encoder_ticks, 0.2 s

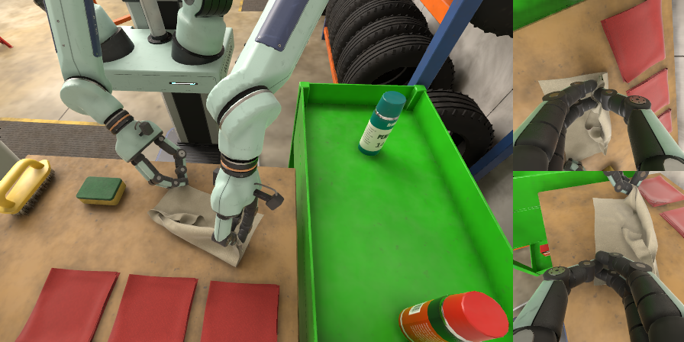R joints -61 67 -40 118 115 54 -69, 524 199 829, 31 64 -70, 91 -42 1, 0, tips 0 -3 173, 15 4 177, -15 3 175. L joints 46 46 46 96 130 -52 19, 679 359 860, 29 -11 -95, 88 -36 31, 0, tips 0 3 176, 15 -11 180, -15 -14 174. Torso joints 490. Camera 871 433 1345, -60 -6 -80, -8 100 -2
1349,2805,1598,3389,3354,2659,1267,0,0,-3,173,15,4,177,-15,3,175,2568,2575,2573,3138,3530,1455,2269,0,0,3,176,15,-11,180,-15,-14,174,490

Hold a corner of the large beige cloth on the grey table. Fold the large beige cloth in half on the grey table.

1352,2814,1602,3386,3355,2659,1266,0,0,17,161,15,-15,167,-15,-15,167,2570,2576,2574,3137,3534,1452,2266,0,0,-23,159,15,19,166,-15,-9,172,490
